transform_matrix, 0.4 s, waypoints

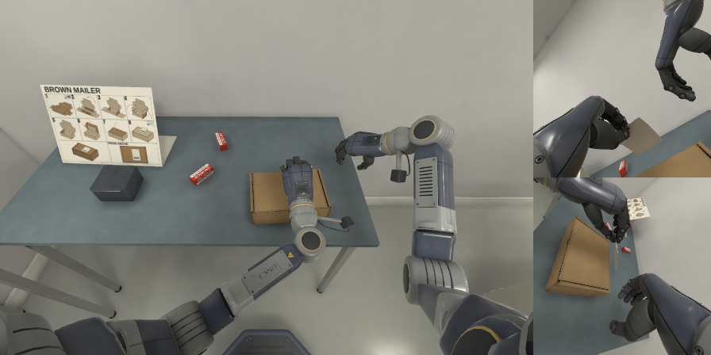R 590 -258 184, 30 -6 -95, 43 90 8, 42, tips 15 18 125, 21 75 125, 4 75 126, -12 76 122, -27 78 109. L 557 -91 198, 86 6 -50, -50 -3 -87, 0, tips 16 -43 124, 21 -54 125, 5 -53 125, -12 -51 120, -28 -51 110. Base. Head 0 50. Camera 111 -1 691, 64 0 -77, 0 -100 0
right matrix: -0.850 0.434 0.299 0.590 0.436 0.897 -0.064 -0.258 -0.296 0.076 -0.952 0.184; gripper: 0.042; thumb: 0.015 0.018 0.125; index: 0.021 0.075 0.125; middle: 0.004 0.075 0.126; ring: -0.012 0.076 0.122; little: -0.027 0.078 0.109
left matrix: 0.074 -0.499 0.863 0.557 -0.997 -0.035 0.065 -0.091 -0.002 -0.866 -0.501 0.198; gripper: 0.000; thumb: 0.016 -0.043 0.124; index: 0.021 -0.054 0.125; middle: 0.005 -0.053 0.125; ring: -0.012 -0.051 0.120; little: -0.028 -0.051 0.110
base: 0.000 0.000 0.000
head: 0.001 0.872

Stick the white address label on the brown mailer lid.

right matrix: -0.850 0.434 0.298 0.591 0.437 0.897 -0.063 -0.258 -0.295 0.077 -0.952 0.184
left matrix: 0.049 -0.501 0.864 0.553 -0.998 0.000 0.057 -0.090 -0.029 -0.865 -0.500 0.178; thumb: 0.016 -0.055 0.120; index: 0.020 -0.044 0.121; middle: 0.005 -0.046 0.121
